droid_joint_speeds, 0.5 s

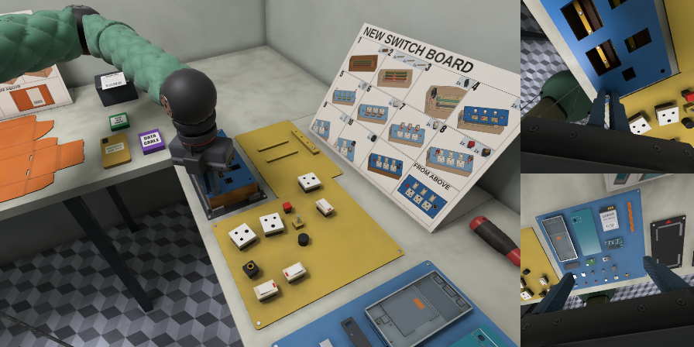R joints 93 60 -83 113 -85 98 -126, 703 -315 233, 0 0 -100, 0 -100 0, 110. L joints 75 59 -85 136 -102 90 -54, 530 205 59, 0 0 -100, 76 -65 0, 8. Torso joints 614. Base. Camera 459 -242 489, 28 69 -67, 90 -42 -6

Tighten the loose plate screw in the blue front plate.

[0.00, 0.00, 0.00, 0.00, 0.00, 0.00, 0.00, 0.00, 0.08, 0.01, -0.09, 0.01, 0.00, -0.04, -2.08, 1.00, -0.001, 0.000, 0.000, 0.000]
